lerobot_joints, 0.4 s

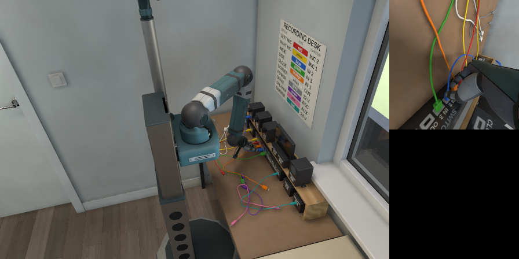R joints -36 77 120 -67 -81, 432 229 50, 79 -16 -59, -2 95 -30, 4, tips 15 33 124, 16 60 126, 7 44 74. Torso joints 772. Base. Camera -81 -1004 1219, 11 79 -60, 98 -20 -9
{"j1.pos": -35.6, "j2.pos": 77.4, "j3.pos": 119.7, "j4.pos": -66.8, "j5.pos": -81.3, "grip.pos": 4, "thumb_x.pos": 15.3, "thumb_y.pos": 33.0, "thumb_z.pos": 124.5, "index_x.pos": 15.7, "index_y.pos": 60.5, "index_z.pos": 125.5, "middle_x.pos": 6.5, "middle_y.pos": 43.7, "middle_z.pos": 74.0, "t1.pos": 771.8, "forward.pos": 0.0, "left.pos": 0.0, "turn_left.pos": 0.0}

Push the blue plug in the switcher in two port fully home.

{"j1.pos": -35.6, "j2.pos": 78.9, "j3.pos": 118.3, "j4.pos": -67.1, "j5.pos": -81.0, "grip.pos": 4, "thumb_x.pos": 14.5, "thumb_y.pos": 33.3, "thumb_z.pos": 124.6, "index_x.pos": 15.3, "index_y.pos": 60.2, "index_z.pos": 125.6, "middle_x.pos": 6.5, "middle_y.pos": 43.6, "middle_z.pos": 73.8, "t1.pos": 771.8, "forward.pos": 0.0, "left.pos": 0.0, "turn_left.pos": 0.0}
